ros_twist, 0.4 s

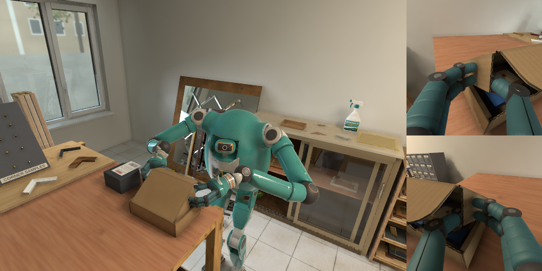R 605 -69 98, 86 48 -16, 49 -87 1, 0, tips 0 -12 147, 12 5 144, -12 5 144. L 599 151 95, 90 -40 -19, -41 -91 2, 2, tips 0 16 145, 12 -3 145, -12 -3 144. Base. Camera 1150 588 637, -75 -54 -38, -59 81 2

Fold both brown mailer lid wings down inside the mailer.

right_twist: {linear: {x: 0.004, y: -0.002, z: 0.000}, angular: {x: -0.01, y: 0.01, z: -0.02}}
right_gripper: {position: 0.000}
right_thumb: {thumb_x: 0.000, thumb_y: -0.005, thumb_z: 0.002}
right_index: {index_x: 0.000, index_y: 0.003, index_z: 0.002}
right_middle: {middle_x: 0.000, middle_y: 0.003, middle_z: 0.000}
left_twist: {linear: {x: 0.007, y: -0.006, z: 0.000}, angular: {x: 0.02, y: -0.02, z: 0.02}}
left_gripper: {position: 0.000}
left_thumb: {thumb_x: 0.000, thumb_y: 0.011, thumb_z: 0.004}
left_index: {index_x: 0.000, index_y: -0.007, index_z: 0.004}
left_middle: {middle_x: 0.000, middle_y: -0.004, middle_z: 0.002}
cmd_vel: {linear: {x: 0.000, y: 0.000}, angular: {z: 0.000}}
